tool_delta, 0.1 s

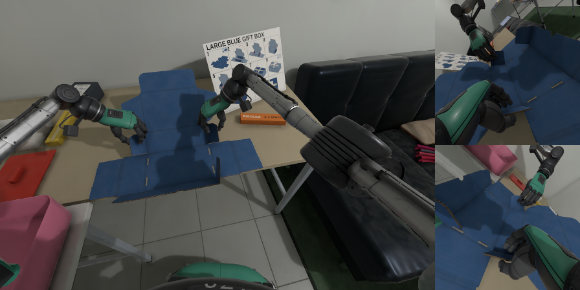R -20 452 464, 0 100 5, -99 1 -13, 26, tips 15 25 124, 21 66 125, 4 67 125, -12 67 122, -28 69 109. L -295 452 405, -2 100 6, -96 0 -28, 21, tips 15 -28 125, 21 -63 126, 4 -65 126, -12 -67 122, -28 -70 109. Base. Head 3 45. Camera 1331, 0 76 65, 100 1 0

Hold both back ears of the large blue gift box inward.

R501502499500500500493t500502500i500495500m500495500r500495500l500495500 L501497499501500500490t500495500i500507500m500506500r500505500l500505500 B500500500
